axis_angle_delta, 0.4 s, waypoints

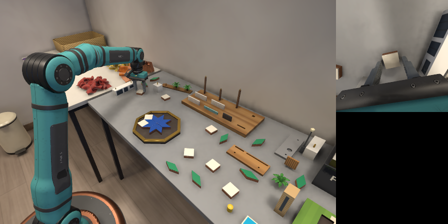R 570 580 30, 0 0 -100, -72 69 0, 51. Base. Camera 387 -508 637, 25 77 -59, 94 -35 -5

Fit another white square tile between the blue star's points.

position: 0.0 -0.1 -0.6
base: 0.0 0.0 0.0
